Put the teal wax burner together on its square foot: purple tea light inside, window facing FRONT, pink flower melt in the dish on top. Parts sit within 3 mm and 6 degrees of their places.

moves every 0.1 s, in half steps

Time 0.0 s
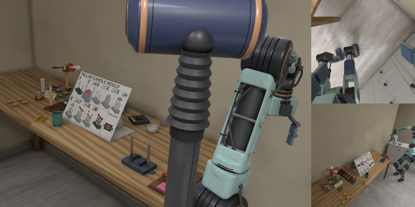C521 R604623486500600499598500518138e558532415

hold
hold
B502502499
B504505498
B505507498
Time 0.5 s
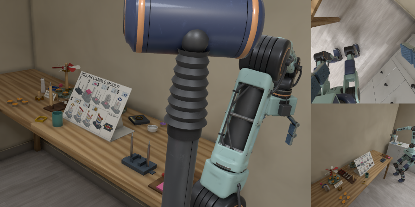C521 R602623487500600499598500518138e557532415

B506509497
B508511496
B511513496
B512515495
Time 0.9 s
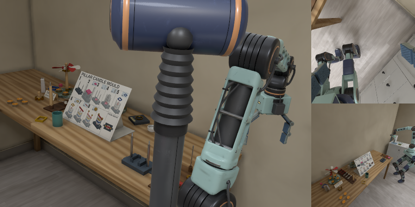C521 R599623488500600499599500517138e552532418

B513517494
B515519493
B517521493
B518522492
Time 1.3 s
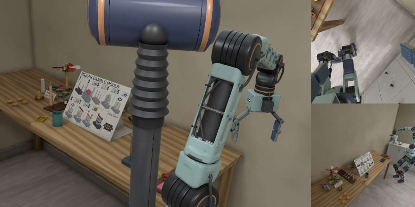C521 R590623493500600499599500515138e543532422

B519524492
B520526491
B521527490
B523529490
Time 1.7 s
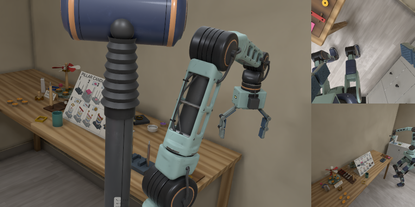C521 R580623498500600499599500512138e532532429

B524530490
B526532489
B526533488
B527534488
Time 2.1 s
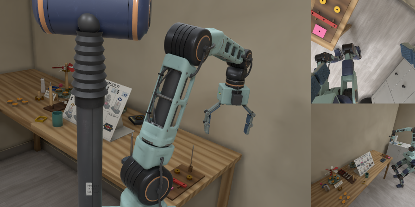C521 R568623506500600499600500508138e517532438

B528535488
B529536487
B530537487
B530538487
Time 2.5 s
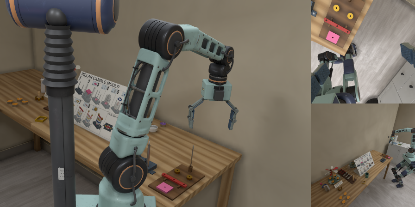C521 R556623513500600499600500505138e502532448

B531539486
B531539486
B531539486
B532540486
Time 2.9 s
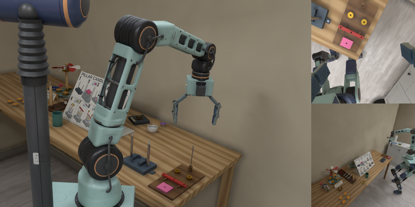C521 R541623524500600499600500500138e485532460

B532540486
B532540486
B532540486
B531539486
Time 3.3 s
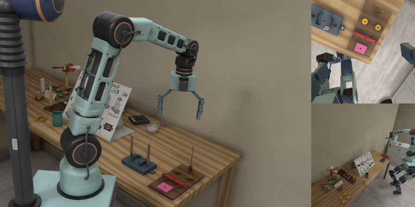C521 R528623534500600499600500496138e468532474

B531539486
B531539486
B531539487
B530538487
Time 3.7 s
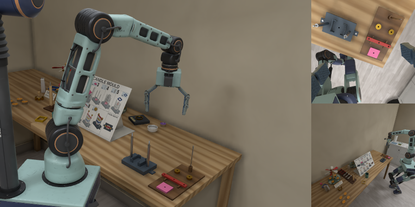C521 R514623546500600499600500492138e453532487

B529537487
B529536487
B528535488
B527534488
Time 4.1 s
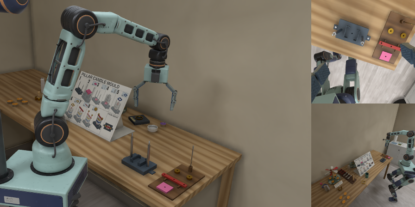C521 R502623556500600499599500488138e439532500

B526533488
B525532489
B524530490
B523528490
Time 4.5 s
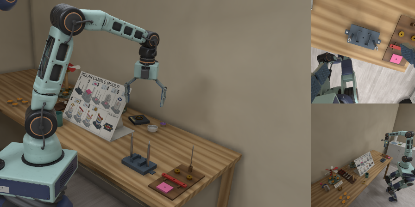C521 R492623566500600499599500485138e427532512

B522527490
B520526491
B519524492
B518522492
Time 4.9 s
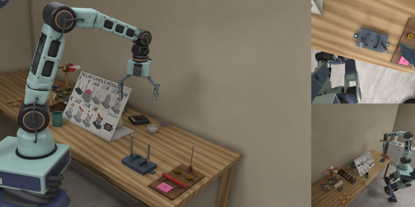C521 R485623573500600499598500482138e417532522

B516521493
B514519493
B513517494
B512514495
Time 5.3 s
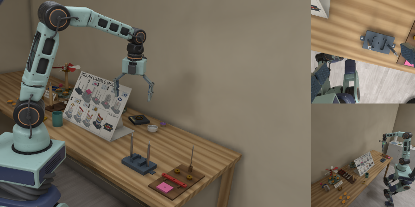C521 R479623580500600499598500480138e411532530

B510512496
B508510496
B507509497
B505507498
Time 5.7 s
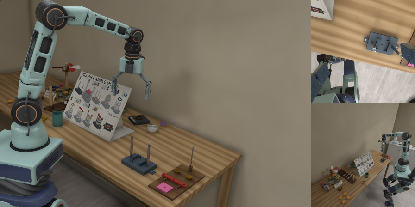C521 R477623583500600499598500479138e407532534

B503504499
hold
hold
hold
hold
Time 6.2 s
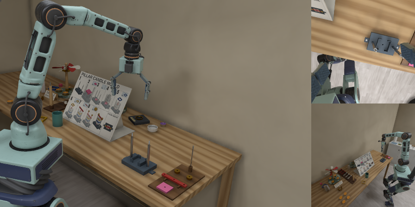C521 R476623583500600499598500479138e406532535

R507510516500500500460
R518522536500502500460
R532538559503504500460
R541548577507506499460
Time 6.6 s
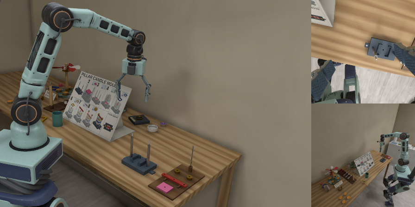C521 R480627591500600500597500477114e413535539

R544550586510510496460
R545548590513512496465
R547548591514514495500
R549548591516514493500
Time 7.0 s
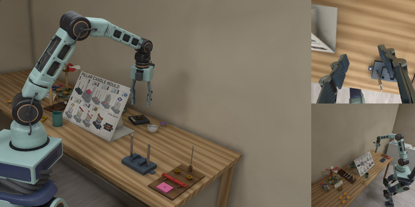C521 R490638610502600508595500469064e427543548

R547546591516514493500
R548546590516516493500
R549546591516516493500
R549546591516516493500
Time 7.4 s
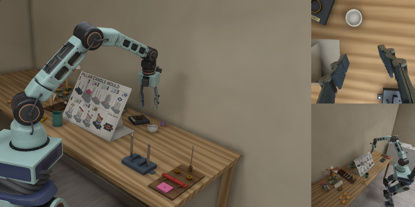C521 R501649630508598517591500458064e436553558

R548546590514516492500
R548550590516516490500
R547552591516514490500
R548552587513514490500
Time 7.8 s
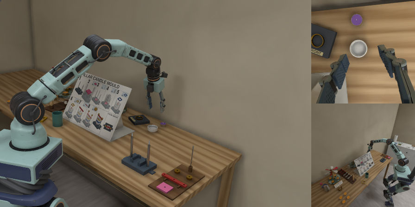C521 R510658647514596525586500449064e443567570

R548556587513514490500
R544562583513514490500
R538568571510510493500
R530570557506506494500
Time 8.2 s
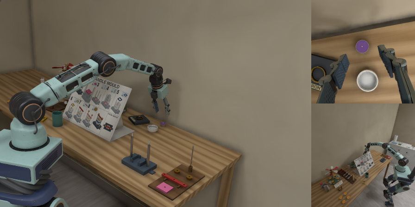C521 R520673667522592531581500441064e446588582

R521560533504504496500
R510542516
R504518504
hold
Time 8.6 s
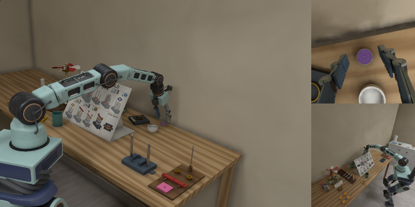C521 R523683672524592532579500439064e447600586

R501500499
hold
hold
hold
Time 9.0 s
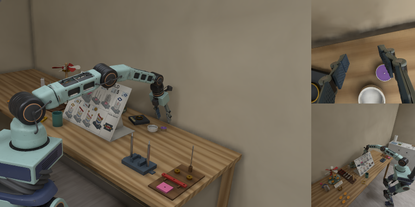C521 R523683671525591532579500439064e447599586

R500492483497504503500
R502484465494510506500
R504478449490518507500
R502486445487522510500
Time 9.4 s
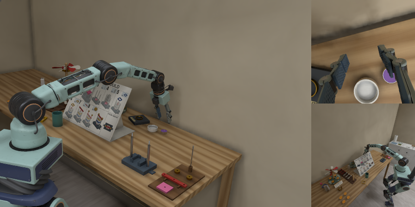C521 R523680665524593527575500433064e447595584

R502502459491516508500
R503518475494510506500
R500516489
hold
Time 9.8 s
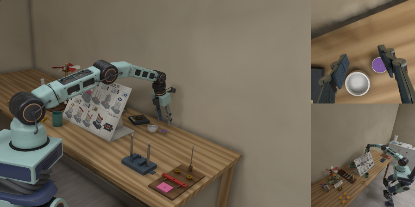C521 R524682658522596520568500427064e448595584

hold
hold
R500498492500510500500
R500494480500520500500
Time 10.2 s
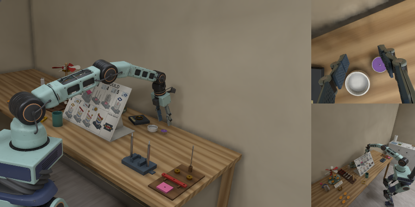C521 R524682658522596519566500425064e447594584

R500490477500528500500
R500490480500532500500
R500492480500534500500
R499492479500536500500e493486504
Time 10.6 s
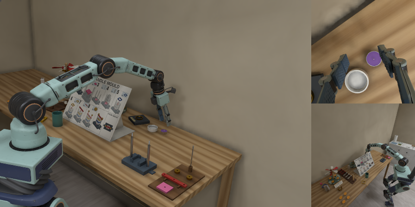C521 R524680653526595514547500412064e444588584

R499498479499536501500e491494503
R502504479499534501500
R500512483500528500500
R500516489500522500500
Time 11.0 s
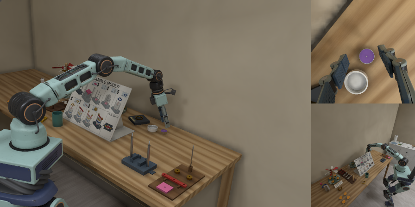C521 R524680649529596507526500403064e443587586

R500510494
hold
R500498500500500500500
hold
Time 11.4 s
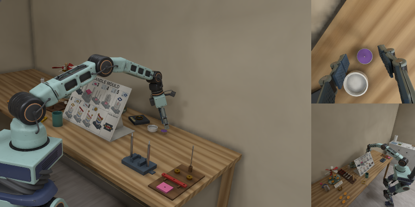C521 R524681648529596505519500402064e442588586

R500502500
R500510500
R500520500
R501528501
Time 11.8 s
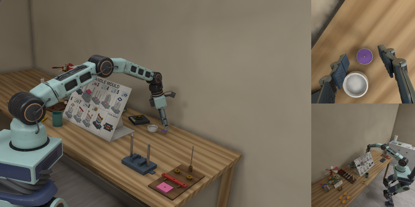C521 R524683648529596505519500402064e443589587

R500532500
R500528500
R500518500
R500508500
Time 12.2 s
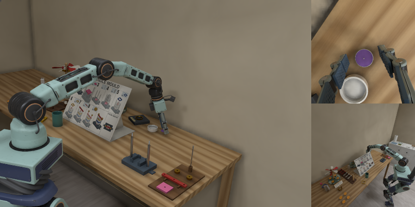C521 R524689648529596505519500402064e443592587

hold
hold
R501500499500500500470
hold
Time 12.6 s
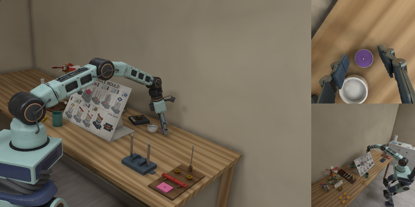C521 R524689648529596505519500402060e443592587

R500500500
hold
hold
hold
hold
R500500500500500500497
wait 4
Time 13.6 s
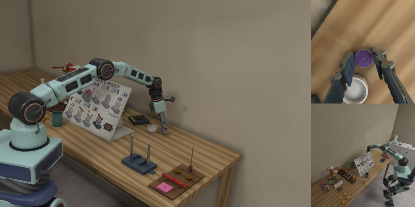C521 R524689648529596505519500402036e443592587

R499480501
R497458506500498500500
R485438522500492500500
R470432541500486500500
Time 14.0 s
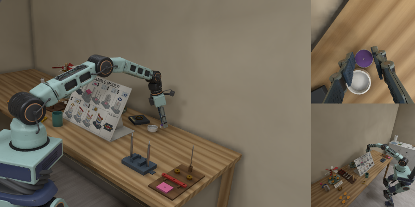C521 R522680651529596507523500403036e442589587

R450440560500480500500
R435456574500474500500
R424472579500472500500
R420482578500472500500
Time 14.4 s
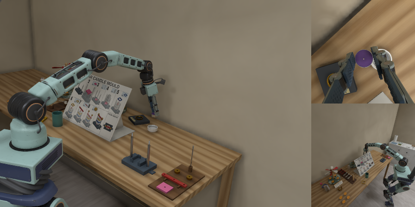C521 R509671665527596511539500408036e436585591

R418494574500472500500
R418508571500472500500
R425528561500478500500
R438544551501484501500
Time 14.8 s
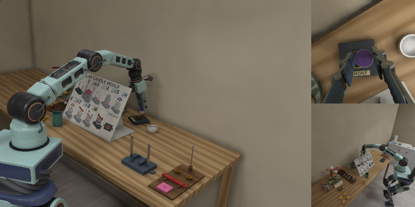C521 R490674681524596516557500418036e429586597

R464548532501490501500
R487540513
R497520503
hold
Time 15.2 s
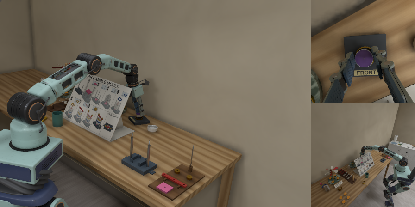C521 R487681684524596517559500420036e428591599

hold
hold
R501500499
R503504497
R504508499
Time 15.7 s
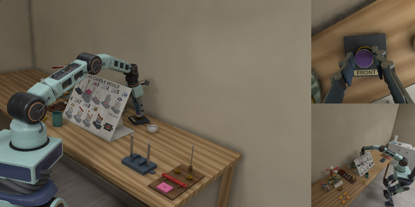C521 R487681684523596518559500420036e428590599

R503510500
R500510500
R500510500
R500512500
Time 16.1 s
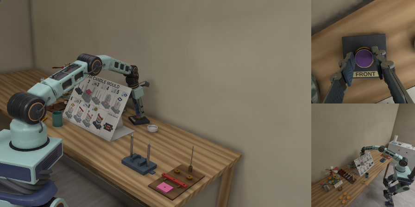C521 R487683684523596518559500420036e428592599

R500510500
R499508499
hold
hold
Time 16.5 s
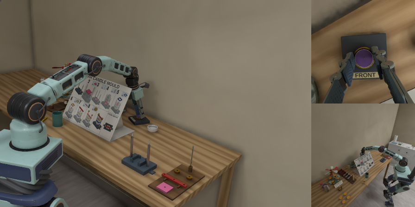C521 R487685684524596518559500420036e428592599

R500500500500500500515
hold
hold
hold
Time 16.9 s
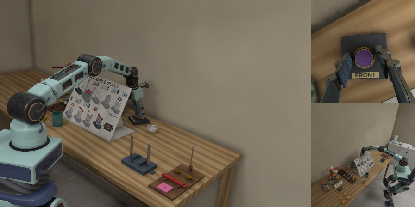C521 R487685684524596518559500420052e428592599

hold
R500484500
R500462500
R497432500
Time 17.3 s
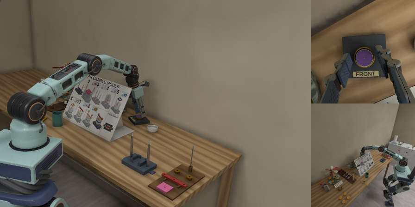C521 R487683684524596518559500420052e428590599

R494408503500504500500
R487396504500508500500
R480394505499510499532
R472398505499514499500
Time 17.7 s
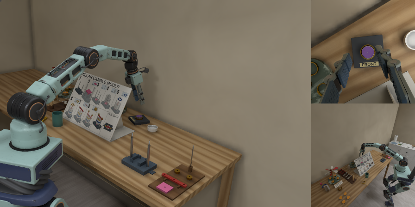C521 R485660685525595517555500417053e424582597

R462398506500518500500
R453404503500522500500
R442412500500522500500
R431422495500522500500
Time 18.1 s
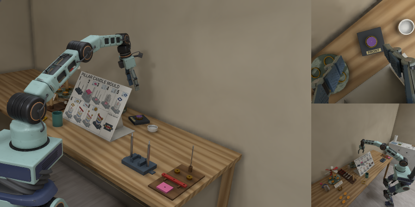C521 R477641686527595514544500410084e417576598

R422428489500522500500
R414438483500522500500
R408450474497522500500
R404462467497524500500
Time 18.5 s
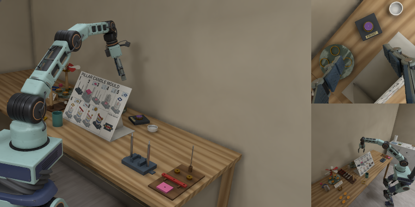C521 R456625682530595508526500403084e404564594

R404472462499524501500
R403482457500522500500
R403490455500522500500e453452460
R400500455499522501500e457462464
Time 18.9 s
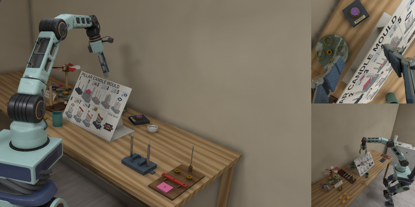C521 R435620673532595504509501400084e392551585

R405508456499522501500e457470470
R405518456497524500500e458474474
R405526456497524500500e461480477
R406538460499522501500
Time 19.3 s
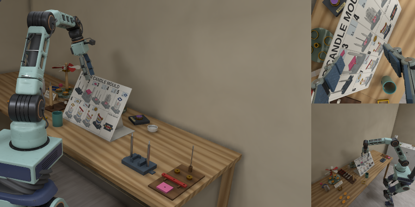C521 R417623665532595498493500400084e382545579

R409546463499522501500
R413552467499524501500
R416560473499524501500
R418570479499522501500
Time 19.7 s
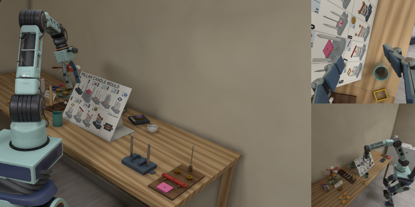C521 R395635656531595492474500403084e375545577

R422576486499520501500
R428580492500516500500
R435586496500512500500
R446586502500510500500
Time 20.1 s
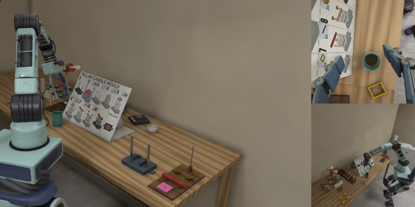C521 R379653654531594488462500407084e367550583

R456582506
R473564507500502503500
R489542503
R499522501
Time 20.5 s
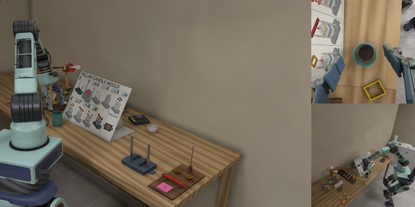C521 R372666655530594486459500409084e363557589

R500508500500500500500
R500500500
hold
hold
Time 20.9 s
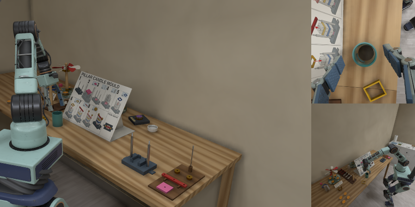C521 R372668655530594486459500409084e363558590

hold
R506512497
R509526494
R507540496
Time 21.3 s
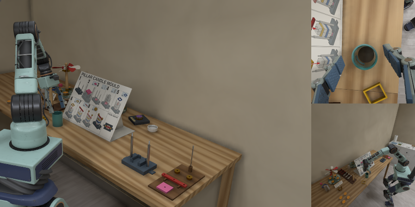C521 R373670655530594486459500409084e363558590

R503546497
R501538499
R500526500
R500512500
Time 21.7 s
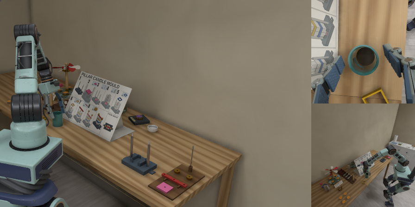C521 R374679654530594486459500409084e362561593

hold
hold
R500500500500500500469
hold
hold
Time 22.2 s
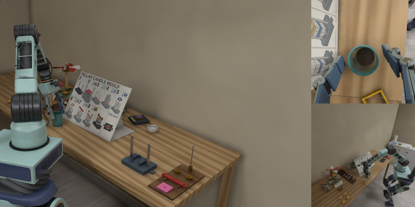C521 R374679654530594486459500409075e362562593

hold
hold
hold
hold
R500500500500500500494
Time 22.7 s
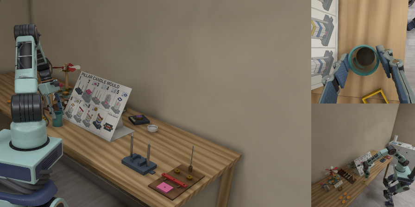C521 R374679654530594486459500409057e362562593

hold
hold
hold
hold
R503482500
